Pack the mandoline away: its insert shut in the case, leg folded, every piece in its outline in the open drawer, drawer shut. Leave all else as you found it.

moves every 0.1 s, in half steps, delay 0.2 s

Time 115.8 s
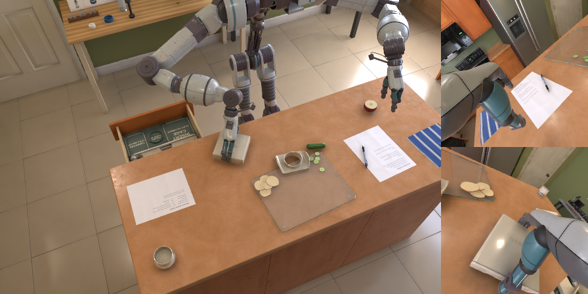C553 R500867528500600500472500404119t521471643i530643644m506643644e402806602 L686828559502598483488517598057t521495653i521389654m508446593e709795705

R500480500
R500486500
hold
hold
hold
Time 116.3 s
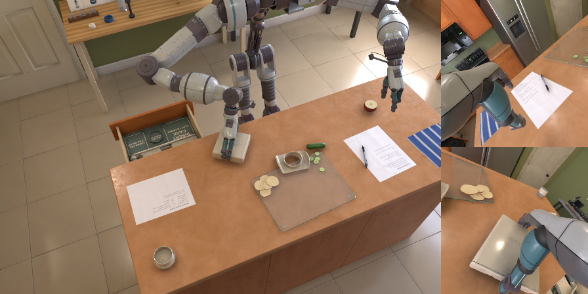C553 R500864528500600500472500404119t521473644i530642645m506643646e401805601 L686828559502598483488517598057t521495653i521389654m508446593e709795705

R494476503
R481454507500498500500
R448456517500494500500
R418480528500490500500
R399500536500490500500
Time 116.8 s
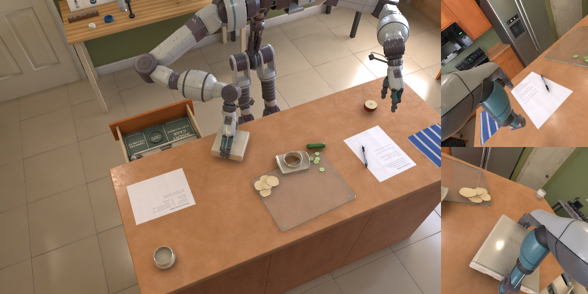C553 R498858529500600500473500404119t521473644i530642645m506643646e400802602 L687828559502598483488517598057t521495653i521389654m508446593e709795705

R399504536500490498500
R397506536502488498500e465312559 Le500498500
R391506539502488498500e480318562
R390504545502488498500
R400504558502484498500
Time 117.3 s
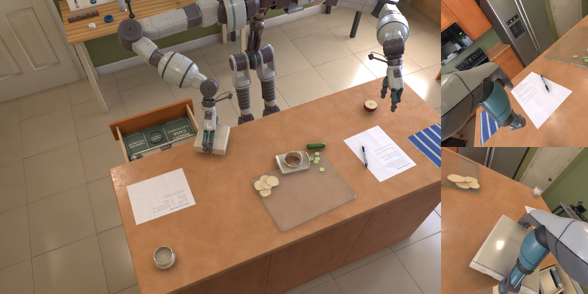C553 R473859537500600500483500401119t521473644i530642645m506642646e386762615 L686828559502598483488517598057t521495653i521389654m508446593e709795706

R423500560500484498500
R450496551500486500500
R470496540500490500500
R479498534502492500500
R478500546499488496500
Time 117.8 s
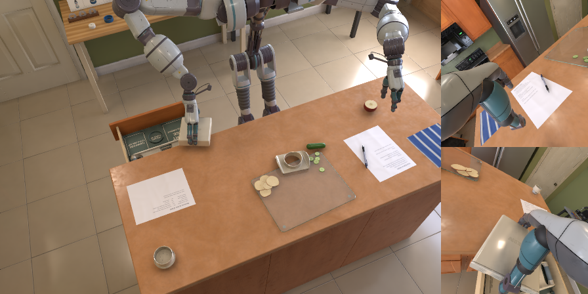C553 R454860550500600499496499400119t521473644i530642645m506642646e386730629 L686828560502598483488518598057t521495653i521389654m508446593e709794706

R468504573495484493500
R466508587490484490500
R473512582488486488500
R481514568488490488500
R484516560490492488500
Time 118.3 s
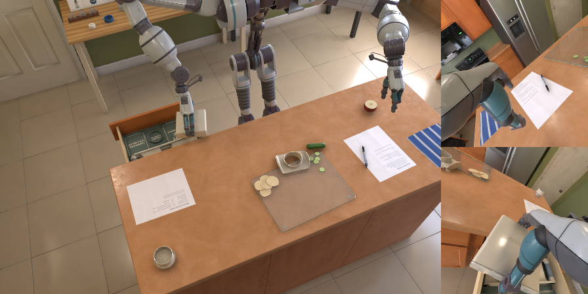C553 R447861565506600494507494400119t521473644i530642645m506642646e385723642 L687828559502598483488517598057t521495653i521389654m508446593e709794706

R485518555492492487500
R483520554492490489500
R479520552492490491500
R475520553493490493500e497550610
R464532553497488496500e501550601
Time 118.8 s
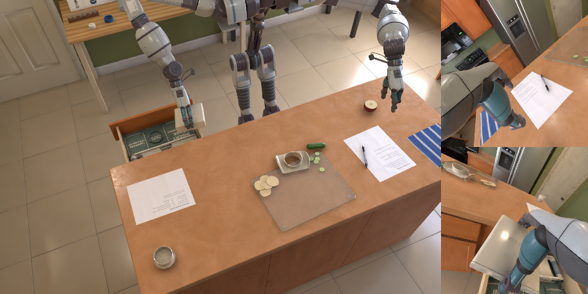C553 R444866580516598486515484402119t521473644i530642645m506642646e379731667 L687828559502598483488517598057t521495653i521389654m508446593e709794706

R444550554503484504500e504552593
R426562543510480512500e502536548
R414568529516480522500e495498472
R419566514518482523500e492476416
R440564506516486522500e492480406
